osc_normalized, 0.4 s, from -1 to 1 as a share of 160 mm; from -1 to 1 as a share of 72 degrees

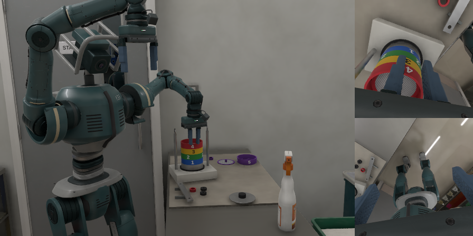R 408 -84 572, 0 0 -100, 0 -100 0, 110. L 227 408 207, -4 2 -100, -48 -88 0, 25. Base. Camera 1156 -792 601, -64 75 -18, 76 64 -3

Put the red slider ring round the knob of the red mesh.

[0.000, 0.000, 0.000, 0.000, 0.000, 0.000, -1.00, 0.093, -0.198, -0.494, -0.006, -0.018, 0.201, 0.55, 0.000, 0.000, 0.000]
